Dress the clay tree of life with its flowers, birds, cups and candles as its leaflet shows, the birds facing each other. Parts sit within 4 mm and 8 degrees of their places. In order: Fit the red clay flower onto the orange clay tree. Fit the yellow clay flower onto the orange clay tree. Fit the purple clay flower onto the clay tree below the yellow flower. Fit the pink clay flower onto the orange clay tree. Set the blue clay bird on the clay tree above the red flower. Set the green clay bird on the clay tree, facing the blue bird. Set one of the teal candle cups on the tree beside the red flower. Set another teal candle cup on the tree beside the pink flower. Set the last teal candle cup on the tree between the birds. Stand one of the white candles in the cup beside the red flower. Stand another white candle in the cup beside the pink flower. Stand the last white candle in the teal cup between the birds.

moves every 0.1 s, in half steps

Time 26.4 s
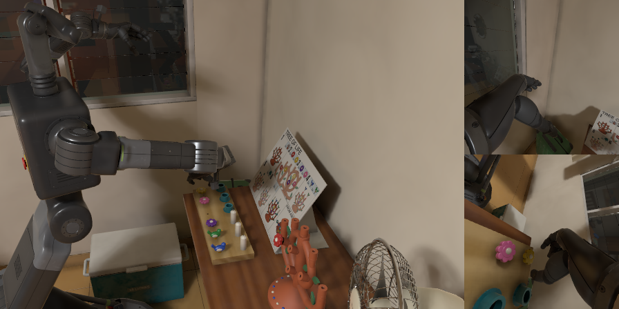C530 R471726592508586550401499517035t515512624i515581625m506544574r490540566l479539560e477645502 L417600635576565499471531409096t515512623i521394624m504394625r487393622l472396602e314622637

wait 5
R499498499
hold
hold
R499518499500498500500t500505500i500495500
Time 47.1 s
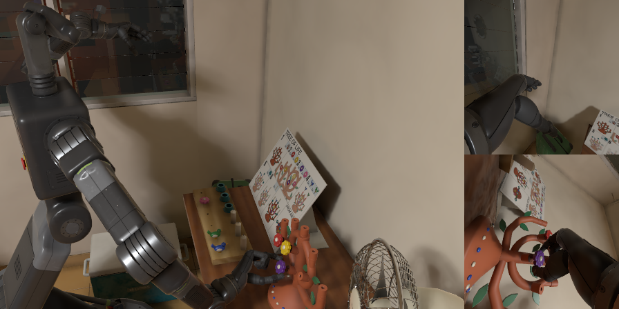C530 R532708460600505505497464593022t515521624i515570625m506545563r490543556l478542551e456646407 L417600634576565499471531410096t515512623i521394624m504394625r487393622l472396602e315623638

R515508505
R512506505
R511504504
R507502502
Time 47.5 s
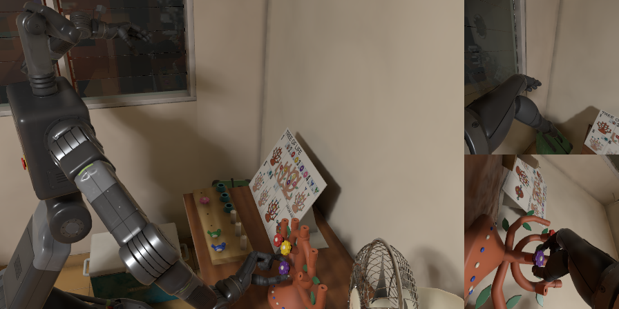C530 R534710460600505505497464593022t515521624i515571625m506545563r490543556l478542551e457648408 L417600634576565499471531410096t515512623i521394624m504394625r487393622l472396602e315623638

hold
hold
hold
R501500501t501507499i501494499
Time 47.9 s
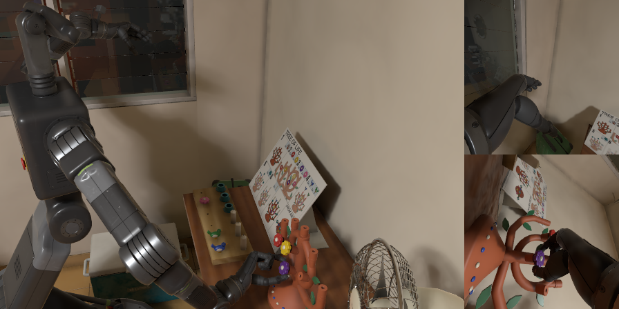C530 R534710460600505505497464593021t514521624i515571625m506545563r490543556l478542551e457648408 L417600634576565499471531410096t515512623i521394624m504394625r487393622l472396602e315623638

Rt500502500i500498500
R501498501t500499500i500501500
Rt500499500i500501500
Rt500498500i500502500
